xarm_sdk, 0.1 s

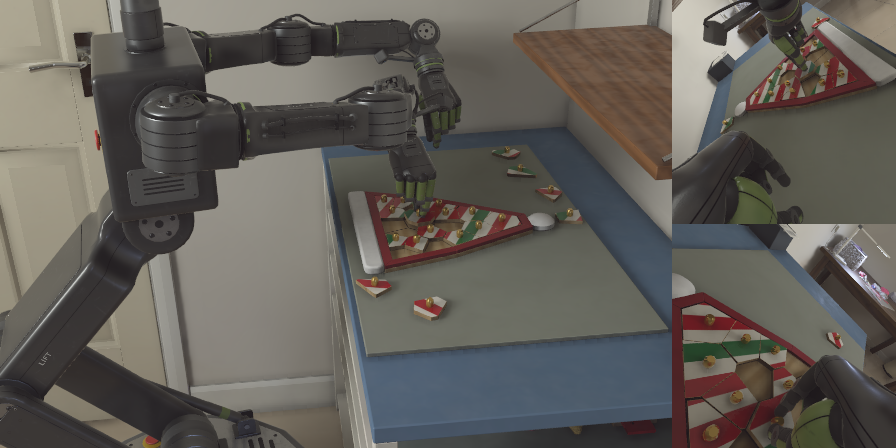R 485 -11 46, 0 0 -100, 5 -100 0, 1, tips 15 35 124, 16 56 126, 7 45 63, -10 42 56, -22 42 51. L 605 247 77, 0 -1 -100, -1 100 -1, 12, tips 15 -28 124, 15 -66 126, 6 -44 74, -10 -40 66, -21 -39 60. Base. Camera -10 -1425 757, 20 87 -44, 97 -25 -4
right.set_servo_cartesian([484.9, -11.3, 46.1, 180.0, 0.2, 3.1])
right.set_gripper_position(8)
right.move_thumb(14.9, 34.7, 124.2)
right.move_index(15.9, 56.4, 125.6)
right.move_middle(6.7, 45.0, 63.5)
right.move_ring(-9.9, 41.9, 56.1)
right.move_little(-22.1, 42.1, 50.9)
left.set_servo_cartesian([604.7, 247.3, 76.8, -179.5, 0.1, -179.7])
left.set_gripper_position(104)
left.move_thumb(15.0, -28.0, 124.3)
left.move_index(15.3, -65.7, 125.6)
left.move_middle(6.2, -43.6, 73.9)
left.move_ring(-9.7, -40.4, 65.7)
left.move_little(-21.4, -38.9, 59.6)
base.move(0.0, 0.0, 0.0)

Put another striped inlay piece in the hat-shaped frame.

right.set_servo_cartesian([484.4, -11.9, 42.0, 180.0, 0.1, 3.1])
right.set_gripper_position(1)
right.move_thumb(16.4, 48.9, 119.6)
right.move_index(18.2, 42.3, 120.4)
right.move_middle(6.7, 44.9, 63.3)
right.move_ring(-10.0, 42.1, 56.0)
right.move_little(-21.7, 41.7, 51.3)
left.set_servo_cartesian([604.7, 247.1, 76.9, -179.5, 0.1, -179.7])
left.set_gripper_position(102)
left.move_thumb(14.9, -28.1, 124.3)
left.move_index(15.1, -66.3, 125.5)
left.move_middle(6.1, -43.7, 74.1)
left.move_ring(-9.7, -40.6, 65.4)
left.move_little(-21.2, -38.9, 58.9)
base.move(-0.2, -0.2, 0.0)
